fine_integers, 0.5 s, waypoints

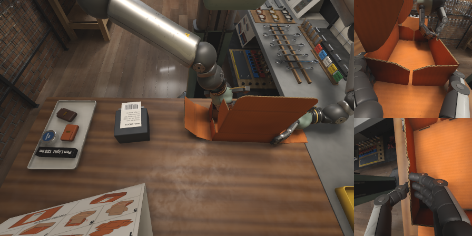R 418 -27 62, -20 51 -84, 96 -9 -28, 0, tips 0 -11 143, 23 1 143, 0 4 145, -23 8 144. L 499 125 39, -7 -97 -24, -100 7 0, 126, tips 0 81 140, 23 -90 137, 0 -88 137, -23 -87 138. Base. Camera 814 -270 612, -52 4 -86, 6 100 2
41783,-2711,6206,-19786,-16629,-2496,0,0,-1099,14329,2303,83,14260,0,446,14547,-2303,773,14432,49857,12520,3929,13345,-14226,10341,12610,0,8120,14041,2303,-9005,13712,0,-8793,13728,-2303,-8695,13846,0,0,0

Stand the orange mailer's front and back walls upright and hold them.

41532,-2708,6220,-19823,-16885,-2619,193,0,-1393,14371,2303,312,14276,0,637,14562,-2303,1016,14460,49719,12505,3810,13447,-14171,10374,12610,0,5680,14861,2303,-8313,14105,0,-8226,13999,-2303,-6207,14742,5,-2,-3
